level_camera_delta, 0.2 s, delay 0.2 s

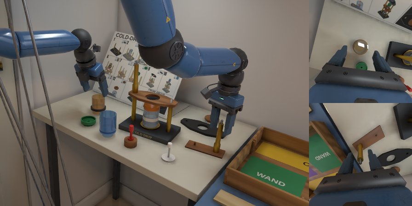R 252 443 845, 0 100 0, -66 0 75, 44. L -191 436 1066, 17 92 35, 90 0 -44, 78. Base. Camera 540, 3 40 91, 100 -8 0

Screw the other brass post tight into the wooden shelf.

R500507500500500500500 L500500500 B500500500
